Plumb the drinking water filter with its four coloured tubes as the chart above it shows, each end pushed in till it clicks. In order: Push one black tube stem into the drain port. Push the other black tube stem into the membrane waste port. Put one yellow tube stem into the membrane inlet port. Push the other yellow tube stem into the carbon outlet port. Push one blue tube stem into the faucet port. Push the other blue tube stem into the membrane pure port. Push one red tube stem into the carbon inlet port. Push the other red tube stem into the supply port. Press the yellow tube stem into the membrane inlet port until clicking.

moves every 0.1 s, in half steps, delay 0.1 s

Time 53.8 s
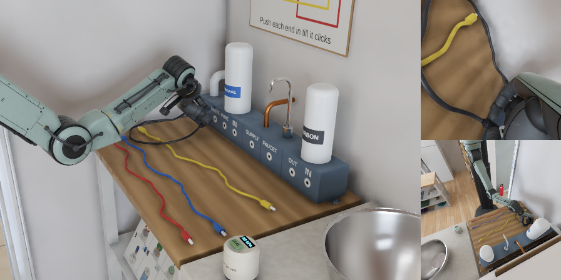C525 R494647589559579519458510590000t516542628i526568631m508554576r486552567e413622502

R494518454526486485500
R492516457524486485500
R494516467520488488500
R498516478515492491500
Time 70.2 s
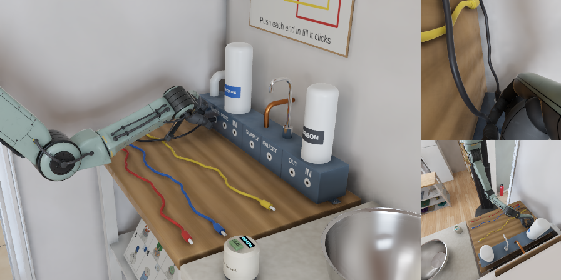C525 R497648597564562545454485587000t524542627i525562630m509554577r486551569e409628496

R498492498t499492502i498516501m499499508r500498510
R486474492t498491502i498515501r500498508
R477456488t498492502i499508501
R469454487501502506500t499498500i499502500m500500506
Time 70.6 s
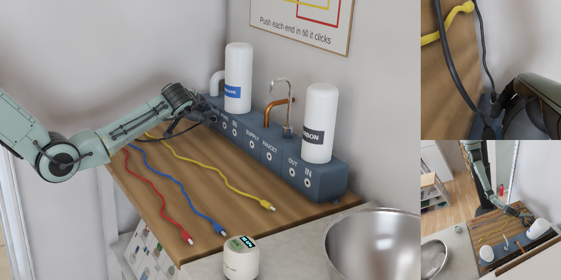C525 R494642596564562545453485587013t522534629i523579630m508553584r486548580e408629495

R465464488502508512500i500499500
R464478492504518524500
R462490495509526537500m500500501
R462496495510532543500
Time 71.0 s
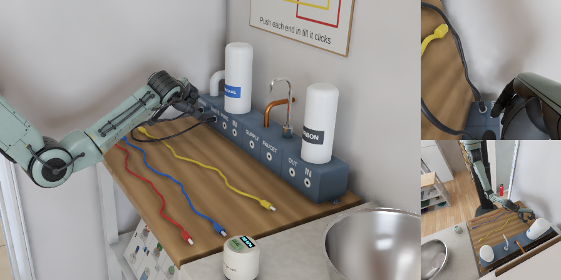C525 R487637594559569541465476591013t522534629i523579631m508553590r486548580e404631494

R458498496508532545500
R457500496510532545500
R458500494510532543500
R458502494510532545500
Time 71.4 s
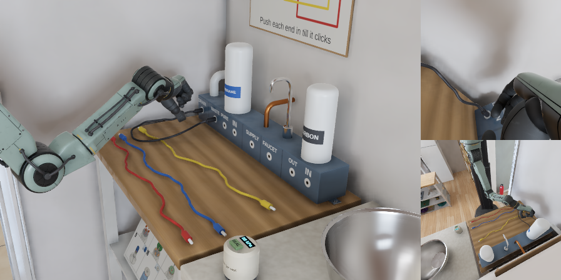C525 R477637592542584534498463593013t522534629i523578631m508552590r486548580e399634493

R458502494510532545500
R458506492508532545500
R458504494508534545500
R458504494510534545500
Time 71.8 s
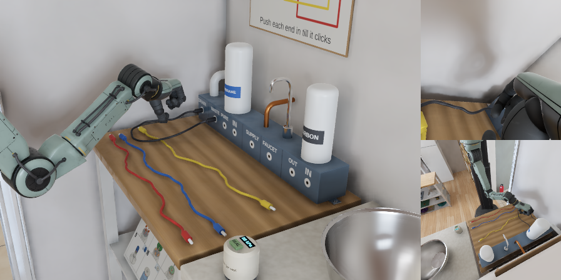C525 R467638591520592533534462586013t522534629i523578631m508552590r486548580e394636492

R458508492510532545500
R458508492510532545500
R460508491508532545500
R464510492508532545500
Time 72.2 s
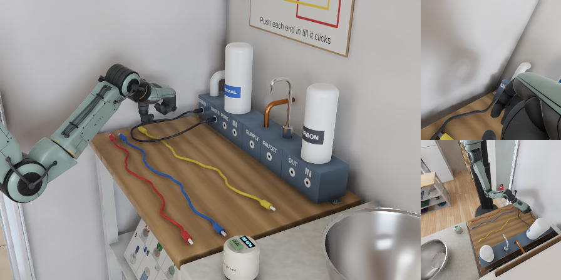C525 R456640589497592538566473570013t522534629i523578631m508552590r486548580e390638489

R470514493510530543500
R477532494509526535500
R483544495505518528500
R491532498503510514500
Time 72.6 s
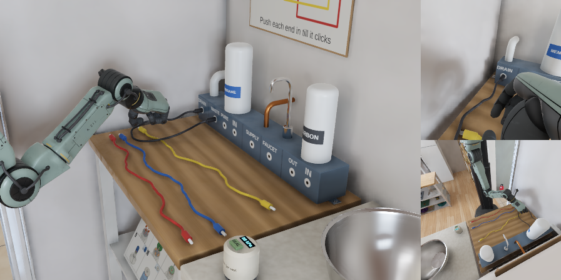C525 R449645588479586547585492553013t522534629i523578631m508552590r486548580e386640487

R498512498501504504500
hold
hold
R507482505500486500500
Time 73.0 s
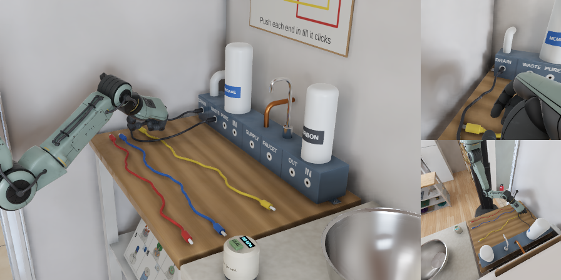C525 R448648588477585548586495550013t522534629i523578631m508552590r486548580e384641485

R512470510500476500500
R512492510500480500500
R507522505500488500500
R502520502
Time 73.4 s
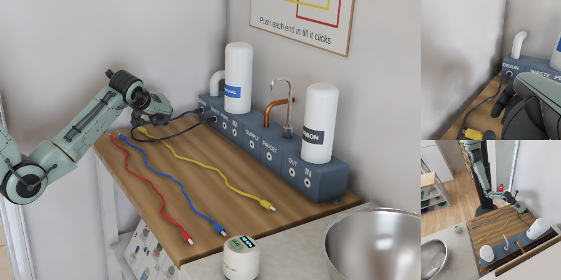C525 R450646589471585545579495561013t522534629i523578631m508552590r486548580e389638488

R500506500
hold
hold
R492506510493500507500
R483510519487500517500
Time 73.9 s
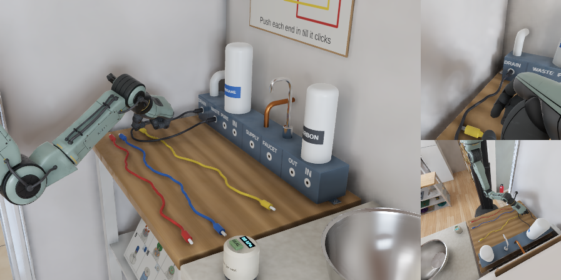C525 R450648589470585545578495562013t522534629i523578631m508552590r486548580e389639488

R482512526484500521500
R484516523483500519500
R489522516488500512500
R494526509
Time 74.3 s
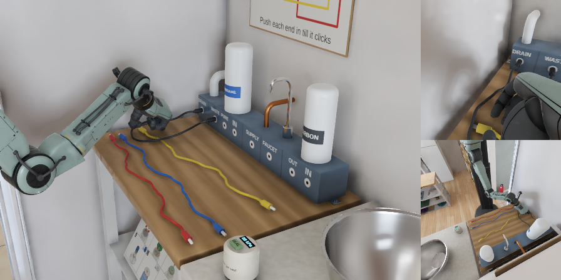C525 R446651594459584535578513562013t522534629i523578631m508552590r486548580e394635495

R503522507500504502500
R510516508502506500500
R509510506503506493500
R505510503506506489500
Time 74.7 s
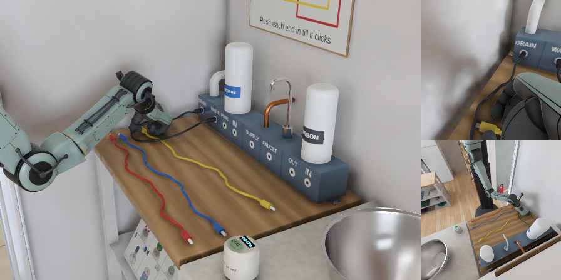C525 R446655596457584535579515560013t522534629i523578631m508552590r486548580e394635496

R498512498510502486500
R493514495512500486500t501501500r501501501
R495512495509500492500
Rt500501500
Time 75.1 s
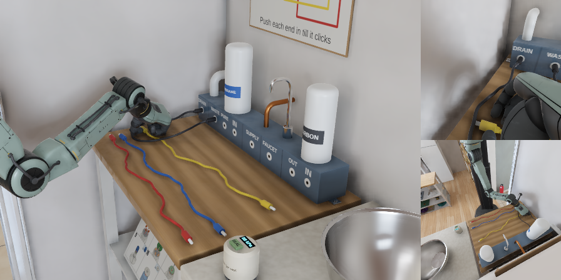C525 R447656596467585541581503558012t522534629i524578630m508552590r486548580e389637492

hold
hold
Rt499503500i500497500
Rt499504500i500495500
R498512500t500504500
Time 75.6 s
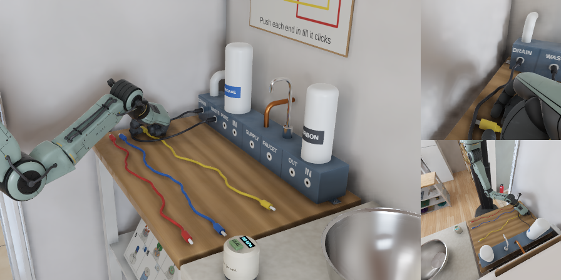C525 R447656596468585542581501559010t523535629i523577630m508552590r487549580e388638491

Ri501495500
Ri501495500
Rt499503500i500495500
Rt499503500i500495500
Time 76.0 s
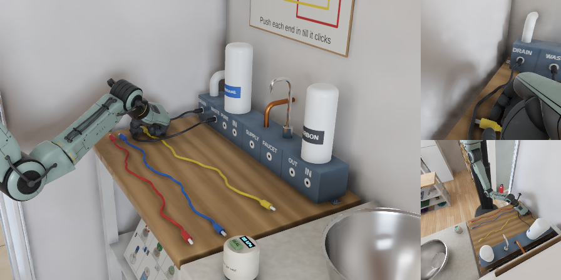C525 R447656596468585542581501559005t523537629i524571631m508552590r487549581e388638491

Rt499504500i500495500
Rt500502498i501497498r500499499
Rt500510496i502490495m500500497r500500496
Rt501516492i503485491m500500496
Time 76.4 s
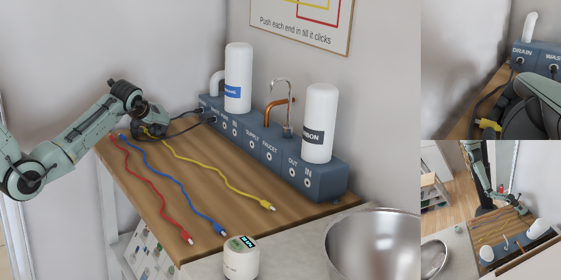C525 R447656596468585542581501559003t523538629i524568631m508552590r487549580e388638491

Rt501518491i503484490m500500496r500500496
Ri503484491m500500496r500500496
R498510498m500500496
Rm500500496r500500497
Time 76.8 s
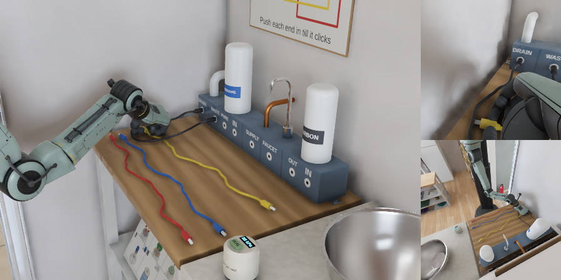C525 R447657596469585542581501559001t523540628i525566630m508552585r487549576e388638491

Rm500500496r500500497
hold
Rm500500497r500501497
R502504491m500500497r500501497
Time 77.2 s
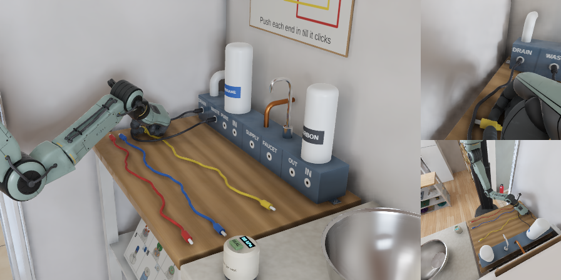C525 R447657596468585542581501559001t523540628i525566630m508553580r487549572e388638491

R512496477
R521480470m500501498r500501498
R525460469t502516493i503485492r500501498
R527456471500508500500t501512495i502489494m500501498r500501498
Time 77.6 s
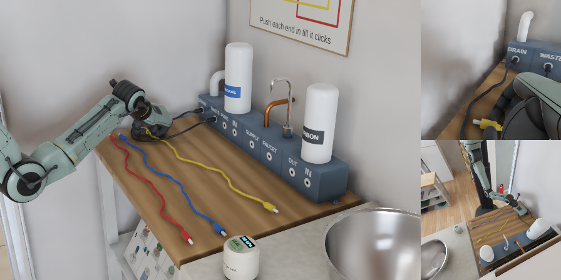C525 R449655592468585542581502558001t522540628i525566630m508553577r487550569e389638490

R528468474500520502500t501508497i501492496r500501498
R532478474501534504500t502509496i502491495r500501499
R540480472499544504500t502511495i502490494
R545480471499548504500t502513494i503488493m500500501r500500501
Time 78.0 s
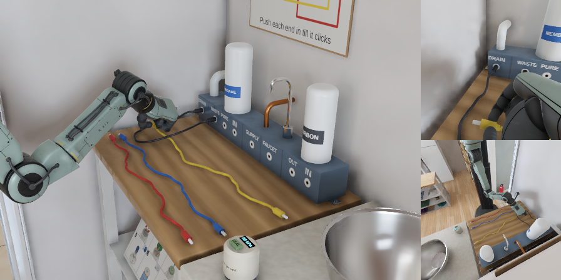C525 R456647586473584547589503546002t522539629i525567631m508554575r486552566e390638489

R547480471501548504500t502515493i503487492
R547482471501548504500t502516492i502485491
R547484471499550504500t503518490i498484490
R545488471499550504500
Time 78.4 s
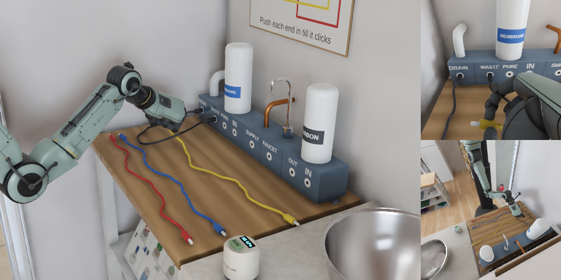C525 R467643580488583555599507511001t521540629i530565630m508554576r486552567e390638489

R546492473499550504500t505518491
R546496473499550504500
R546500473501550504500
R546504473501550504500
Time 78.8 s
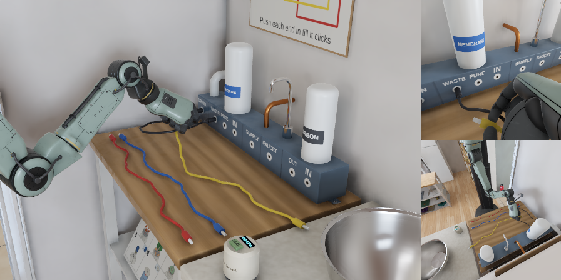C525 R478641574506583556596511473001t522540628i525566631m508554576r486552567e392636493

R548506473499550506500
R546508473499548506500t502519491i503483490
R546510475499548504500
R543510480499548504500
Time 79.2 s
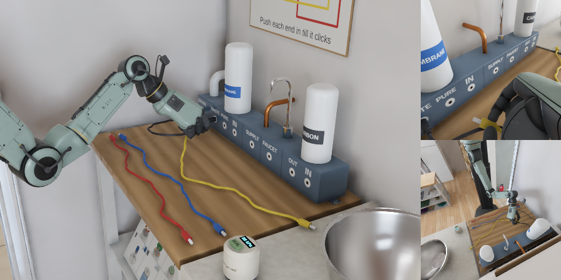C525 R489643568523583551579515440001t522540629i525566631m508554576r486552567e397632499

R538510487499544504500
R540514497499536504500
R548522507498528502500
R550520515498518502500
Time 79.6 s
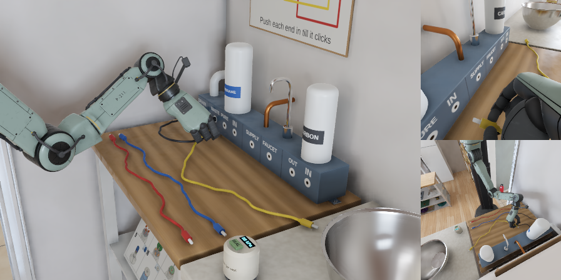C525 R501646565536584540552517417001t521540629i525566631m508554576r486552567e406623508

R542512519500508500500
R527504513500504500500
R511500504
R502498502
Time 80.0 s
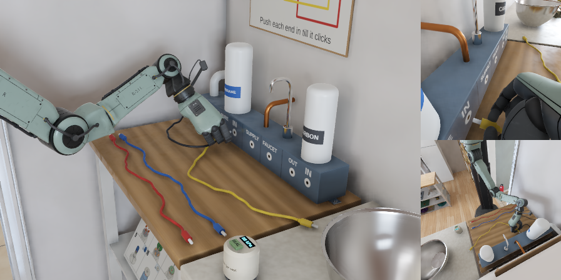C525 R508649568538585537546517413001t521540629i525566631m508554576r486552567e410618512

Rt503515493i502486492
Rt503510495i502490494m500501499r500500499
Rt502509496i500491495
hold
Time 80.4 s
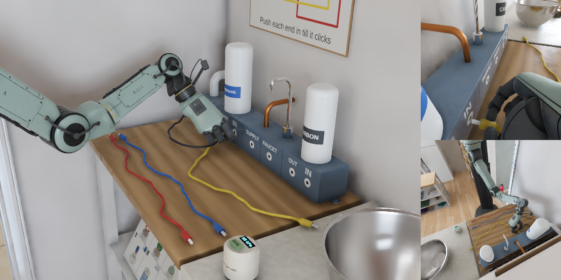C525 R509649568538585537546517413001t521540629i528566631m508554575r486552567e411618512

Rm500499500
hold
hold
hold
R500500498499502504500
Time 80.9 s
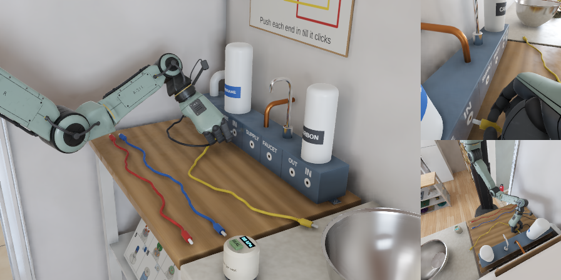C525 R508649568538585537546517413001t521540629i525566631m508554575r487552566e411618512

R502500498496506509500
R502500498494508509500
R502500498496506509500t503511495m500500501r500500501
Rt503510495
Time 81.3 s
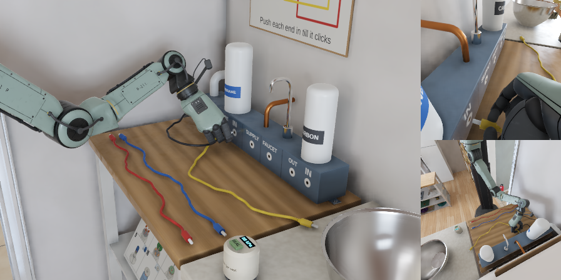C525 R509649568535587534542517411001t521540629i525566631m508554575r487552566e413615514

Rt503511495
Rt502510495
hold
hold
hold
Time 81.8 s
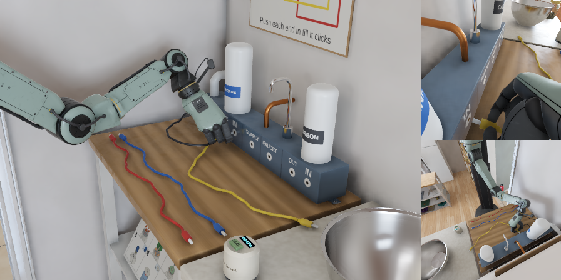C525 R508649567534588533541517410001t522540629i525566631m508554576r486552567e414614515

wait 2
R505500503
R509500504
R509498504
R507498505
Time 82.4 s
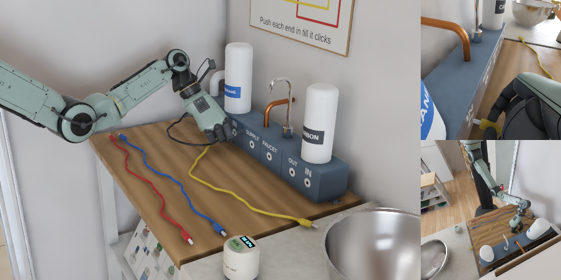C525 R510649568534588533541517410001t522540629i525566631m508554576r486552567e415613515

R507500505
R507500503
hold
Rt503512495i502490494
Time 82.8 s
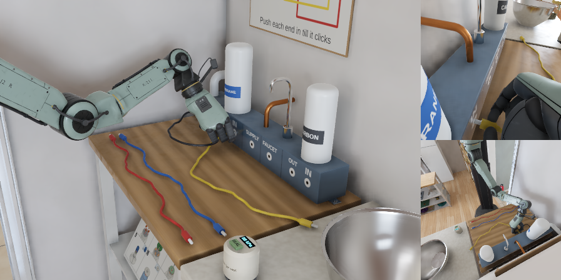C525 R511649569534588533541517410001t521540629i525566631m508554576r486552567e416611516

R502500502t503514494i502488493
Rt503515493i502487492
Rt504518491i502484490
R502498502503502493500t504520490i503482489
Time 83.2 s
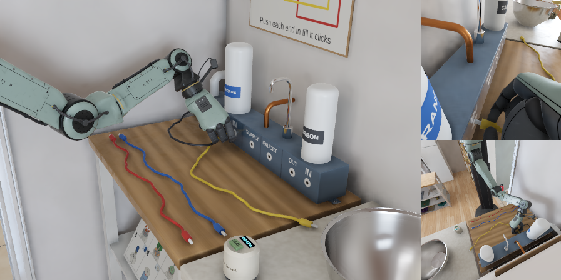C525 R511649569534588533541518411001t521540629i525566631m508554576r486552567e416611516

R505496503506502487500
R511496506506500489500
R518494509
R522494510
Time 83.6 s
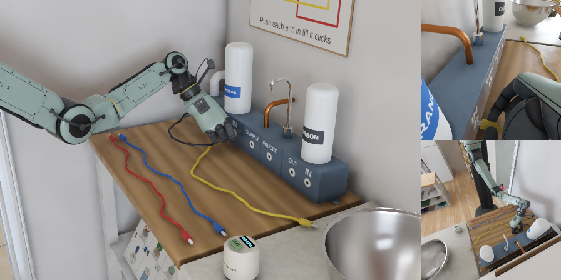C525 R512649569540585535542518411001t520540629i525566632m508554576r486552567e414614515

R523496512
R525496514
R525496514
hold
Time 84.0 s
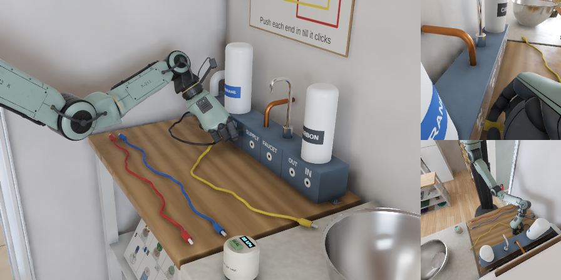C525 R513648570540585535541518411000t516541628i525567632m508554576r486552567e415612516

hold
R514498508
R509498504
hold
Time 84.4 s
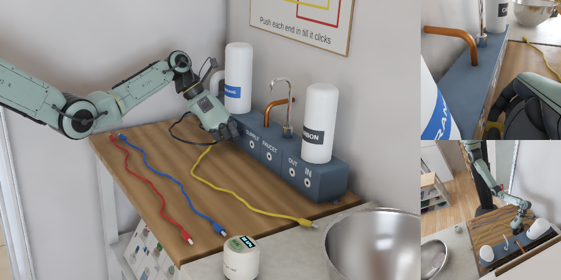C525 R514648571540585535541518411000t516541628i525567632m508554576r486552567e416611516

R509500504
hold
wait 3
R507500503t505513494i502486492
R502500500t502504499i501496498
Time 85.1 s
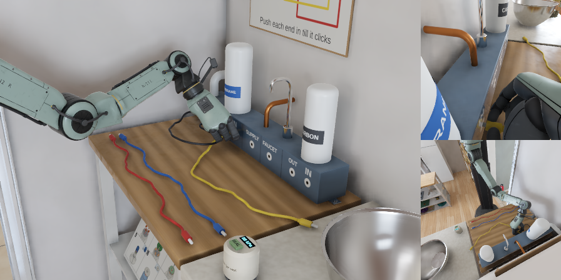C525 R514648570540585535542518411000t517541628i525566632m508554576r486552567e416611516

R495500497500498500500t499500500i499500500
R486504492500494500500t499499500i498501500
R473508487500492500500i499501500
R466510482500492500500t500499499i500501499
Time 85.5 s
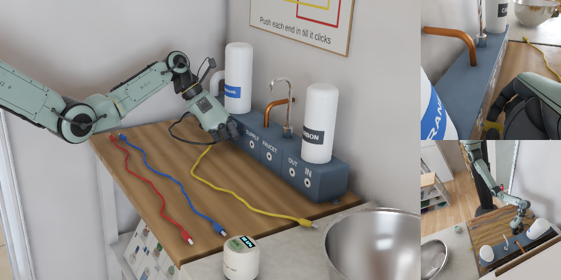C525 R513648570540584536543518412003t517539629i525568633m508554576r486552567e414614515

R475506488t500497499i500503499
Rt502493501i499508499m500499504r500498504
Rt504495500i499508499m500498508r500497509
Rt504499500i499505499m500498509r500497511
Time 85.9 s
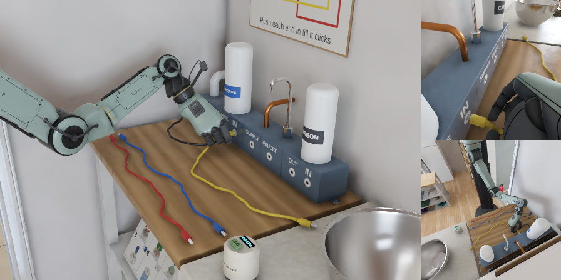C525 R508649568538584538546518413008t517536628i525572632m508553577r487551568e410619511

Rt503502500m500500508
Rt501503501i499500500m500501505
Rt501502500m500501503
Rm500500502
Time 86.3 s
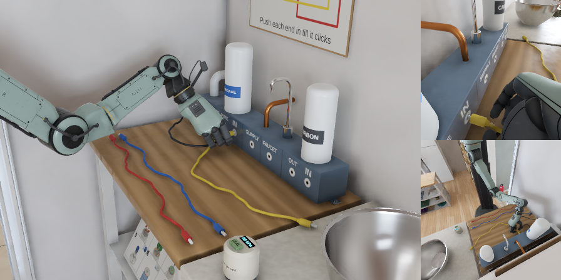C525 R508649568538584538546518413010t521535629i524577631m508552587r487548579e410619511

hold
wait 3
Rt500501500i500497499
R502498500t500503500i501495500
Ri500495500
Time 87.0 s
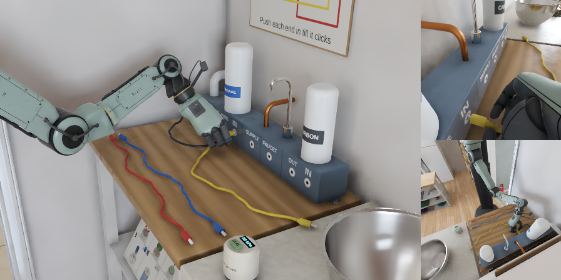C525 R508649568538584538546518413008t522537628i524575630m508552589r487548579e410619511

Rt500503500i500495500
Ri500495500
R502500502t500502500i501495500
R507500503t500503500i501495500
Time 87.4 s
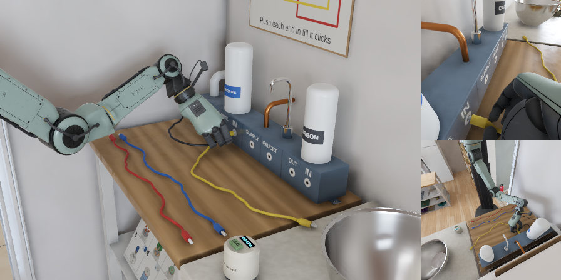C525 R508649568538584538546518413001t522540629i524568631m508552589r487548579e410619512

R511500506t500504500i501495500
R514500508t500504500i500499500
R516500509t501503499i500496498
R521500512t503510495i502489494m500500497r500501497
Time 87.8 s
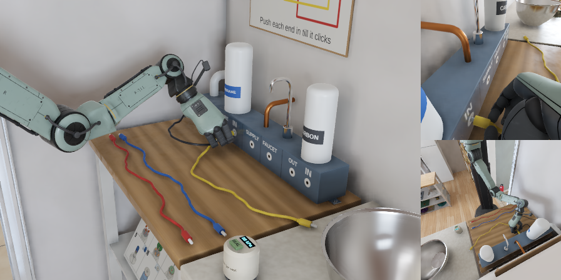C525 R510649568538584538546518413000t520542629i525568632m508552589r487548579e411617512

R521500512t505517491i504482489m500500496r500500496
Rt506519491i504481489m500500496
R511500506m500500496r500500497
R505502503m500500496r500500497
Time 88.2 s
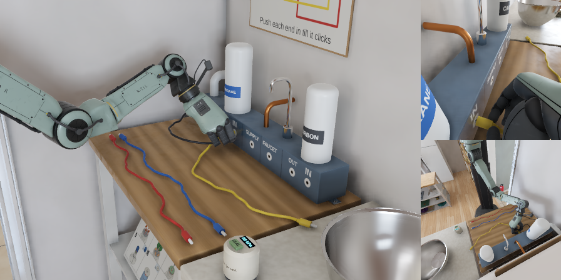C525 R511649569538584538546518413000t517542628i525566630m508552585r487548575e413616513

R498502500m500500496r500500497
R498502500m500500496r500501497
Rm500500496r500501497
hold
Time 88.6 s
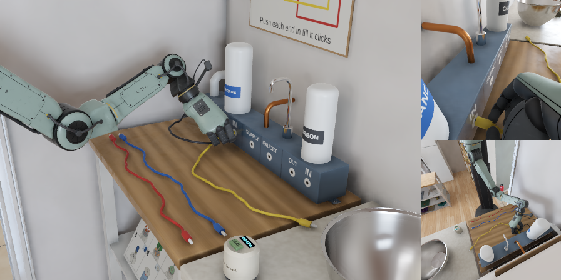C525 R511649569538584538546518413000t518542628i525566631m508552580r487549571e412616513

Rm500501497r500501497
Rt506517492i503484491
Rt505512494i502491494m500500502r500500501
R502502502t505501498i500503498m500499508r500499506
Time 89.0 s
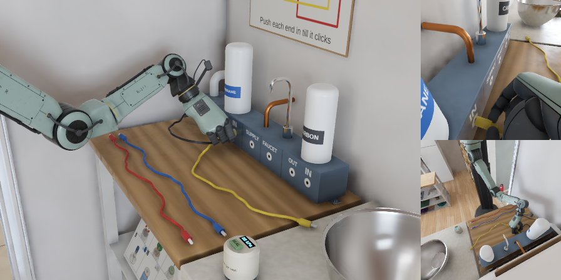C525 R511649569538584538546518413000t518542628i525566631m508553576r486550568e412616513

R502502502t504494501i498511500m500499511r500498510
R498496498t504492501i498512500m500499509r500498508
R488476492t503492502i498510501m500500505r500500505
R479456486498498500500t501497500i500503500m500501502
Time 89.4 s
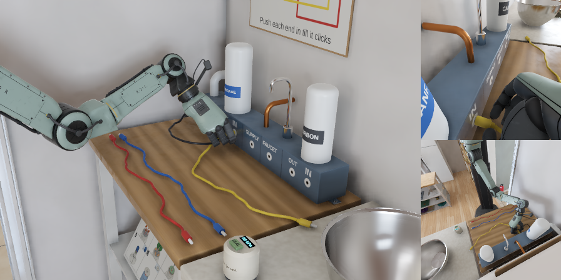C525 R510648569538584538546518413010t522535629i523577630m508552588r487548578e412616513

R481450477496496499500
R492460467491492498500t499501500i500499500
R510478453479480498500t499501500
R526490442469466496500
